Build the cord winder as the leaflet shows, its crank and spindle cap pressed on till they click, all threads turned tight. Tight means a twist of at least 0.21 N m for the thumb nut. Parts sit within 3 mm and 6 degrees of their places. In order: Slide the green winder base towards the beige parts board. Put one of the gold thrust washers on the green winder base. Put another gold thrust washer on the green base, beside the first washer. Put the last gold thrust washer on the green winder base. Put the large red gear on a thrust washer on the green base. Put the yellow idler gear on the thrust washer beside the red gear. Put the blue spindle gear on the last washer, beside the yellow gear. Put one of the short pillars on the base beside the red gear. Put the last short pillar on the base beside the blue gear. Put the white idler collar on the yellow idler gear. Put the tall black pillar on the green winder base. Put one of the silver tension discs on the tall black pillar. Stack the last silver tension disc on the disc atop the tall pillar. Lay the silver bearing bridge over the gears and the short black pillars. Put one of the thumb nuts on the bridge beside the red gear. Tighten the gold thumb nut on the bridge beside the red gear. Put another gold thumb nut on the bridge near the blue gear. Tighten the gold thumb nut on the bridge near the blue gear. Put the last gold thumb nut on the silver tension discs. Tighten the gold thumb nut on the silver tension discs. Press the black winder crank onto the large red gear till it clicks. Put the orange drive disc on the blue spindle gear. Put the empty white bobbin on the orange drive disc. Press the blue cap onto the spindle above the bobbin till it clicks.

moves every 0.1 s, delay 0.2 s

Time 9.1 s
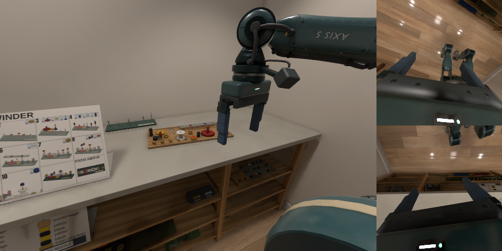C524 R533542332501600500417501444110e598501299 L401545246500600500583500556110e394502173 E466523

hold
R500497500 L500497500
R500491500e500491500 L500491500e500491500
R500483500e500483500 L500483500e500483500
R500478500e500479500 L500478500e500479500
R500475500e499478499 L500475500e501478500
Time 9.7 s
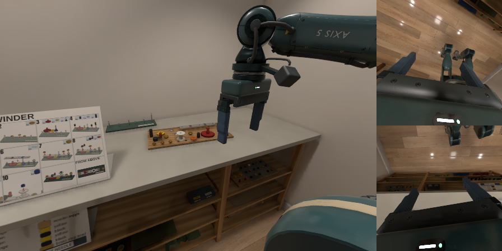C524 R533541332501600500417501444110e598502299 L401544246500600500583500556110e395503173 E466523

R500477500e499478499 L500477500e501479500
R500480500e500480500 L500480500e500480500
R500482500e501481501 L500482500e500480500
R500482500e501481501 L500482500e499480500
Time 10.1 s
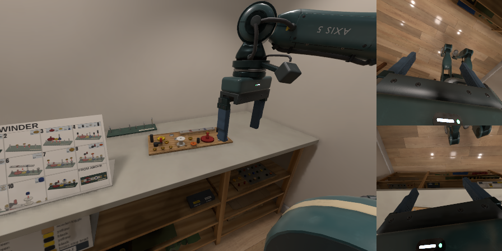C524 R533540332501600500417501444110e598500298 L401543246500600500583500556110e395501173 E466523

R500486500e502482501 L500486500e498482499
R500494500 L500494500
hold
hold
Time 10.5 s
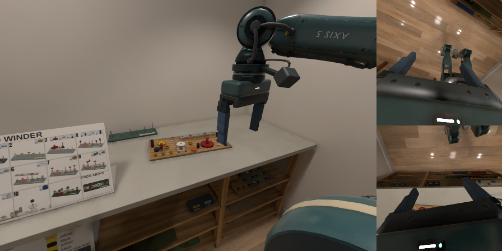C524 R533542332501600500417501444110e598501299 L401545246500600500583500556110e394502173 E466523

hold
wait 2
R501499500500501500500
R504499501501503499500
R507499501502506498500
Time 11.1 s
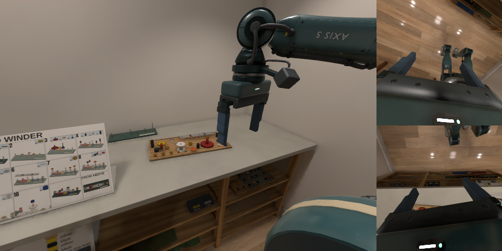C524 R533541332501600500417501445110e598501299 L401545246500600500583500556110e395502173 E466523

R511499502503510498500e504498491
R516499503503513497500e505497487
R520498502504516497500e506498484
R524498502505520496500e508499482
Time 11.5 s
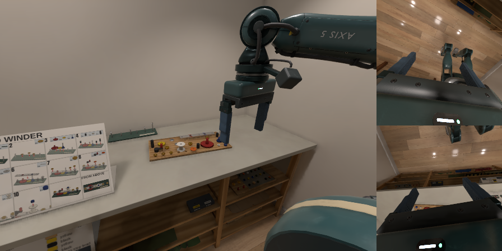C524 R538541333505600504410506458110e600500295 L401545246500600500583500556110e394502173 E466523

R529497502506524496500e509500479
R533497501507526497500e511501476
R536498499507528497500e512503474
R539500497507531498500
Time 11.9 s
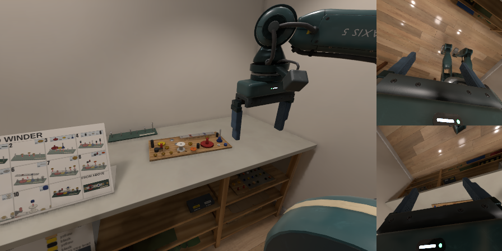C524 R551540334512599510401512493110e604501286 L401545246500600500583500556110e395502173 E466523

R541501494508533499500
R542503491507534500500e513512469
R542506489507535501500e513516470
R542509487507536502500e512519469
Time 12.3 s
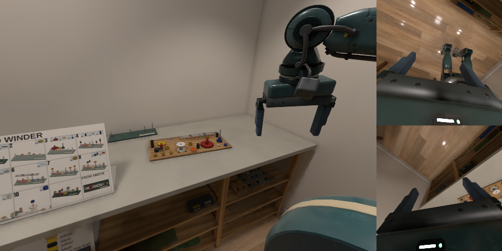C524 R567540331518597513408512537110e610505272 L401545246500600500583499556110e394502173 E466523

R541513484506536503500e512523469
R538517482505535504500e511527472
R534520482504534505500e509528474
R529523482503532505500e508530476
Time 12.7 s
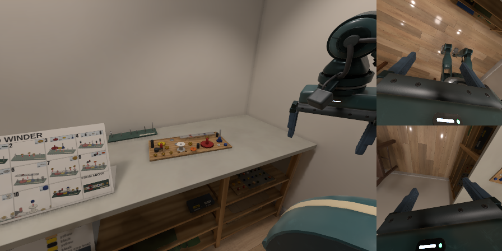C524 R587547323520597511447501585110e616516258 L401545246500600500583499556110e394502173 E466523

R524525481502530506500e506531479
R519527482501529507500e505533481
R515528484501526506500e503532484
R510527486500523506500e502531487
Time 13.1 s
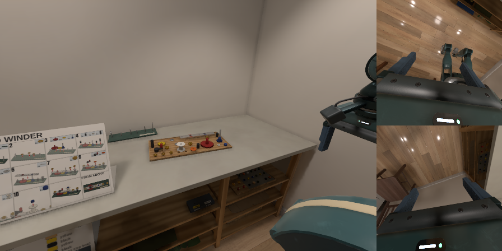C524 R597557316515599507487495599110e619530248 L401545246500600500583499556110e394502173 E466523

R506525488499521506500e501528490
R504524490499518506500e499525492
R501521492499514505500e500524494
R499517494499511504500e499520496
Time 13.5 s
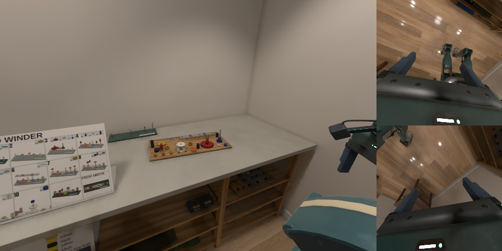C524 R601569310507600503522496597110e619543243 L401545246500600500583500556110e394502173 E466523

R499513496499509503500e499514497
R499509497499506502500e499510499
R499505498500504501500e499506499
Re499502499
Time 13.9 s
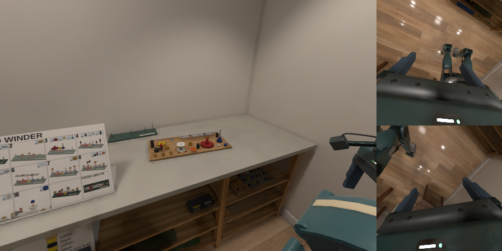C524 R601577307501600500538499593110e619551241 L401545246500600500583500556110e394501173 E466523

R500500500
hold
hold
R500500500
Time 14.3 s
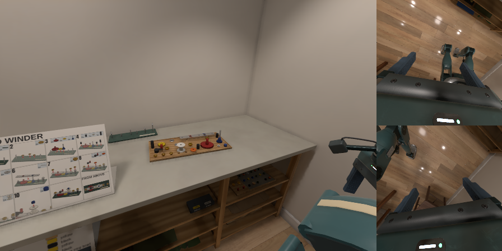C524 R600579307500600500540500592110e619552241 L401546246500600500583500556110e394502173 E466523

B507497509
B520492524
B534488541
R499501503499500500500 B545485554
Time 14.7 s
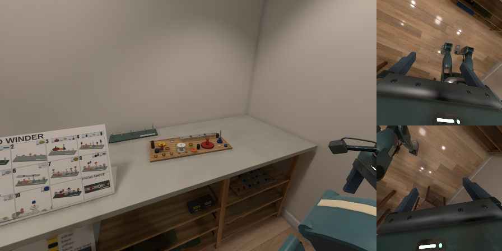C523 R600579307500600501540499592110e618553245 L401546246500600501583499556110e394502174 E466523

B550483561
B551482562
B546484556
B536487544
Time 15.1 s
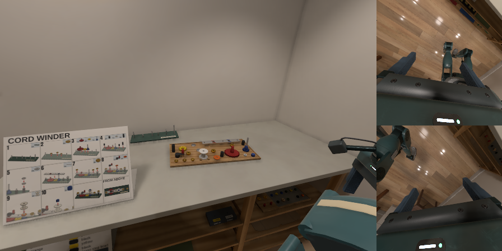C524 R600579307500600500540500592110e618552247 L401546246500600500583499556110e395502173 E466523

B523491530
B509497512
B501500502
B500500500
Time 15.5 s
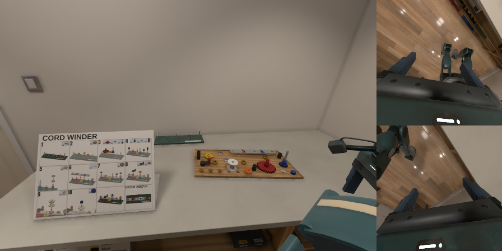C524 R600579307500600499540500592110e619552241 L401546246500600500583500556110e394502172 E466523

B501499502
B503499504
B505498506
B506498507
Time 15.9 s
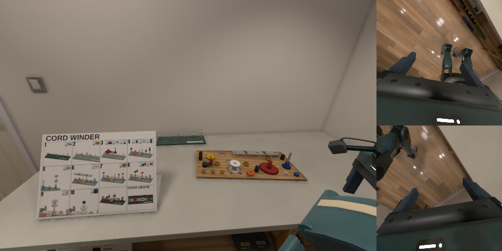C524 R600579307500600500540500592110e619552241 L401546246500600500583500556110e394502172 E466523

B506498507
B507497508
B507497509
B508497510
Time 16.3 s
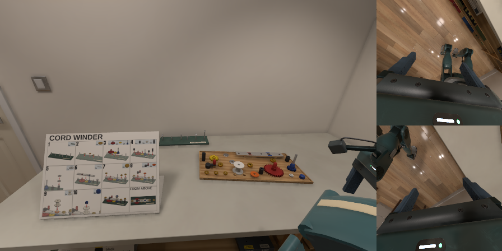C524 R600579307500600500540500592110e619552242 L401546246500600500583500556110e394502173 E466523

B508497510
B509496511
B509496511
B510496512
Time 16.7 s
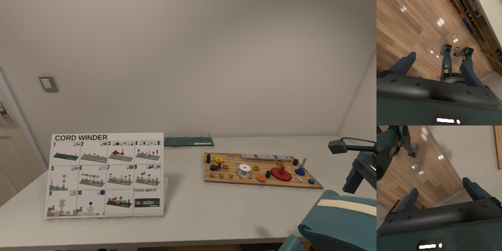C524 R600579307500600500540500592110e619552242 L401546246500600500583500556110e394502173 E466523

B510496512
B510496512
B509497512
B509497512
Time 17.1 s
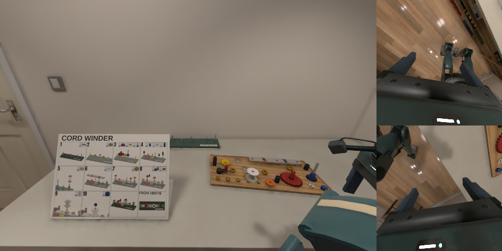C524 R600579307500600500540500592110e619552241 L401546246500600500583500556110e394502172 E466523

B509496511
B509496511
B509496511
B509497510
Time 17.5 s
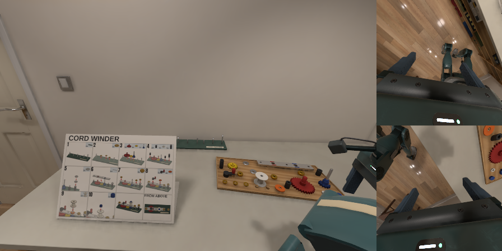C524 R600579307500600500540500592110e618552242 L401546246500600500583500556110e394502173 E466523

B508497510
B507497509
B506498508
B506498507
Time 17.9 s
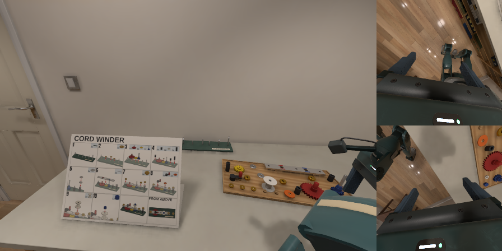C524 R600579307500600500540500592110e619552241 L401546246500600500583500556110e394502173 E466523

B505498506
B504498505
B503499504
B502499503
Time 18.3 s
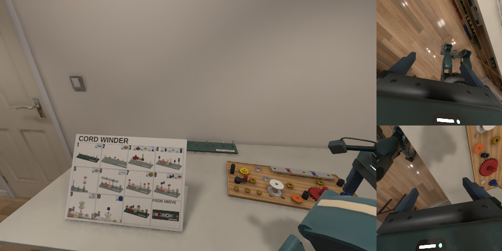C524 R600579307500600500540500592110e619552242 L401546246500600500583500556110e394502172 E466523

hold
hold
hold
B501500501
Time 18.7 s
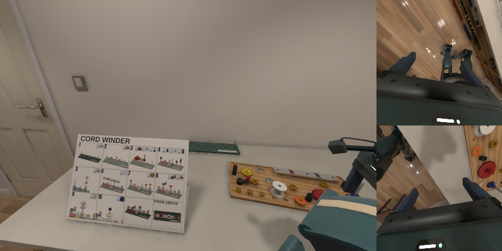C524 R600579307500600500540500592110e619552241 L401546246500600500583500556110e394502172 E466523

hold
B502499502
hold
B502499502
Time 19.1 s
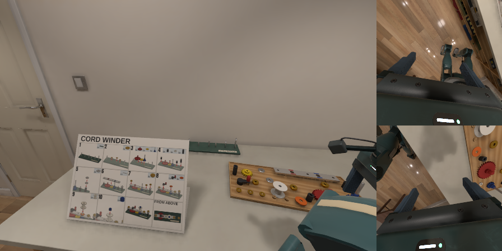C524 R600579307500600500540500592110e619552241 L401546246500600500583500556110e394502173 E466523

B502499503
B503499504
B503499504
B503499503
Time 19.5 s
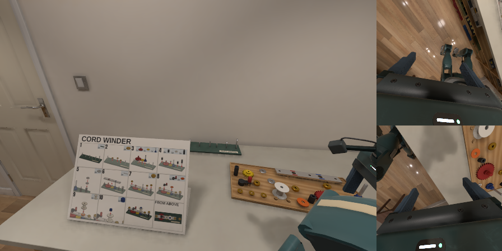C524 R600579307500600500540500592110e619552241 L401546246500600500583500556110e394502173 E466523

B503499504
B503499504
B504498505
B504498505
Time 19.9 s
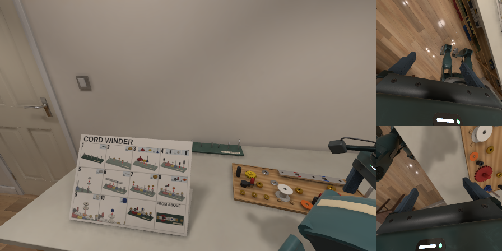C524 R600579307500600500540500592110e619552242 L401546246500600500583500556110e394502173 E466523

B504498505
B504499505
B505499506
B505498506
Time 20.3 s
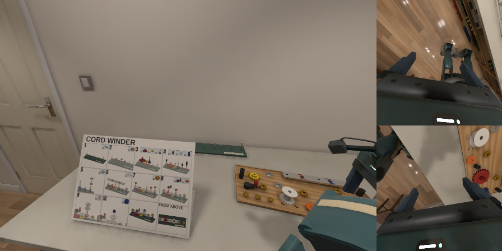C524 R600579307500600500540500592110e619552241 L401546246500600500583500556110e394502173 E466523

B505498506
B504498506
B505498506
B505498506
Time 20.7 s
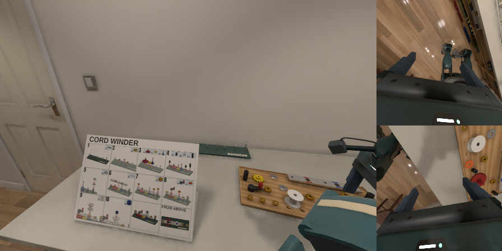C524 R600579307500600500540500592110e618552242 L401546246500600500583500556110e394502172 E466523

B505498506
B505498506
B505498506
B505498506
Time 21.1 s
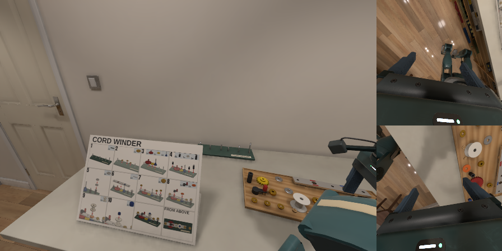C524 R600579307500600500540500592110e618552242 L401546246500600500583500556110e394502173 E466523

B505498506
B504498506
B504498506
B505498505
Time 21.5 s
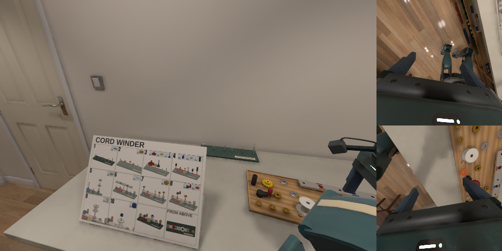C524 R600579307500600500540500592110e619552241 L401546246500600500583500556110e394502172 E466523

B505498505
B504499505
B503499505
B503499505
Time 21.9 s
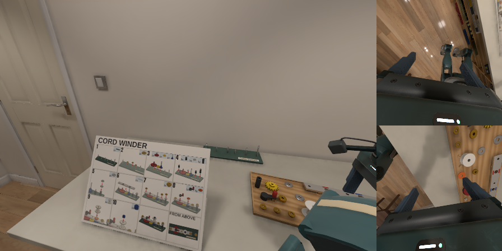C524 R600579307500600500540500592110e619552241 L401546246500600500583500556110e394502172 E466523

B504498504
B504498504
B503499504
B502499503
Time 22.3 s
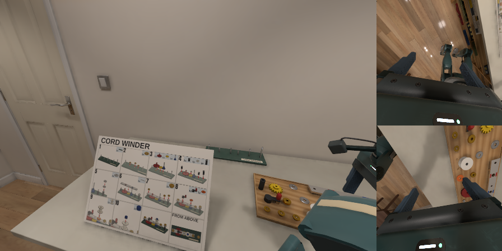C524 R600579307500600500540500592110e619552241 L401546246500600500583500556110e394502172 E466523

B502499503
B502499503
hold
B502500502
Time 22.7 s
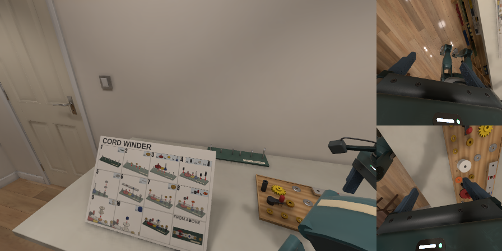C524 R600579307500600500540500592110e619552241 L401546246500600500583500556110e394502173 E466523

hold
B501499501
hold
B501499501
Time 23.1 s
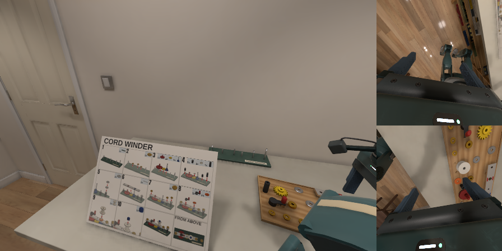C524 R600579307500600500540500592110e619552241 L401546246500600500583500556110e394502173 E466523

B505499506
B508497510
B506497508
hold
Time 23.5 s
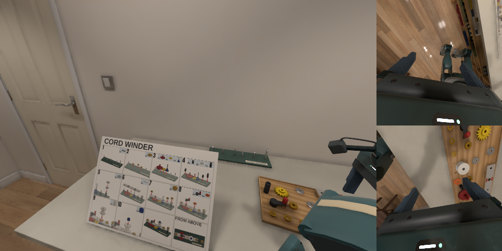C524 R600579307500600500540500592110e619552241 L401546246500600500583499556110e394502173 E466523

hold
hold
hold
hold
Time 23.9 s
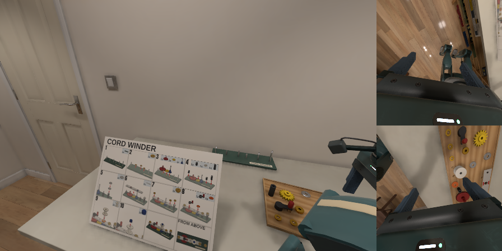C524 R600579307500600500540500592110e619552241 L401546246500600500583500556110e394502173 E466523

hold
E496501
E476508
E446519
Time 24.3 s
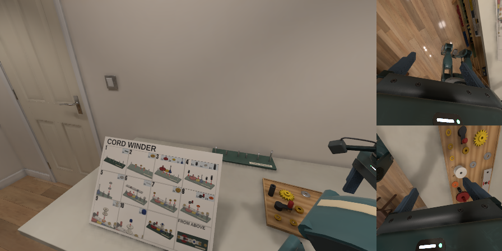C524 R599579308500600500539500592110e619552242 L401546245500600500583500557110e395502171 E465524

E416529
E401534
E405532
E430524
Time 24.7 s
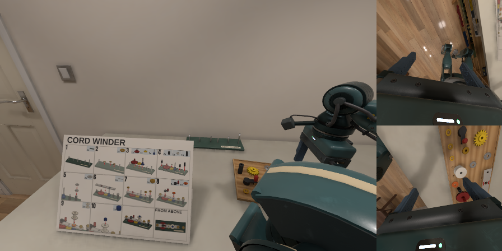C531 R566576338500600500505500600110e607550283 L402543211500600500558500581110e421500139 E445531

hold
hold
hold
hold
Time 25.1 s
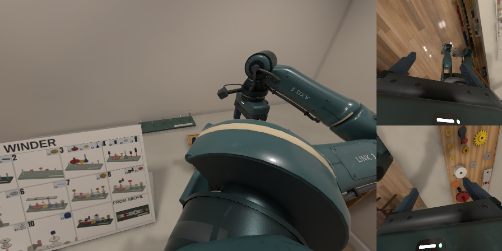C534 R545575349500600500486500599110e595549302 L407542193500600500542500591110e440498127 E435534

hold
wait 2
R491503509500504501460e499485506
R480507520500510502460e496480519
R470510531500515504460
